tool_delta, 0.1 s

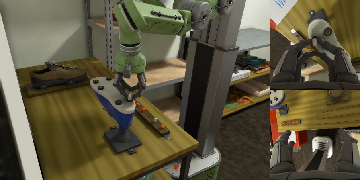R -29 270 1168, -18 87 -45, -44 34 83, 126, tips 18 -74 147, 18 74 147, -18 74 147, -18 -74 147. L -7 345 640, 2 99 17, -99 -1 12, 11, tips 20 13 146, 18 -14 147, -18 -5 142, -18 5 142. Base. Camera 538, 1 47 88, 100 -2 0

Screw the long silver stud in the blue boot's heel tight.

R500499500 L502500500501500507489t498478489i500532482m500521488r500479488 B500500500
